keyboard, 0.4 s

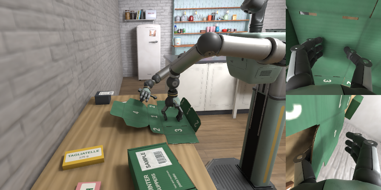R -23 474 1167, -25 29 -93, 44 -82 -37, 67, tips 0 -44 145, 23 41 146, 0 41 146, -23 41 146. L 169 520 1015, 0 100 0, -100 0 -4, 58, tips 0 38 145, 23 -37 146, 0 -37 146, -23 -37 146. Base. Camera 541, -1 34 94, 100 3 0

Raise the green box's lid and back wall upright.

R> d45 r17 s17 i7 q13 j15 x14 thumb 0 2 0
